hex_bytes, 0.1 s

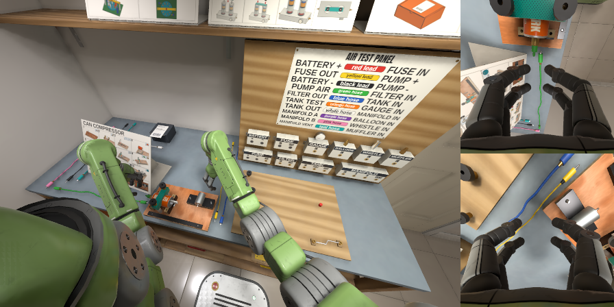R -55 638 399, 0 100 -1, -82 -1 -57, 48, tips 19 -32 147, 18 32 147, -18 32 147, -18 -32 147. L -410 600 343, -7 99 10, -19 8 -98, 22, tips 19 19 147, 18 -19 147, -18 -19 147, -18 19 146. Base. Camera 747, 0 74 67, 100 0 0

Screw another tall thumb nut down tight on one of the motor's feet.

8177567F98037F86749E4800800800800800800800800800800800800800800800800800800D3D800800800800800800800800800800800800800800800
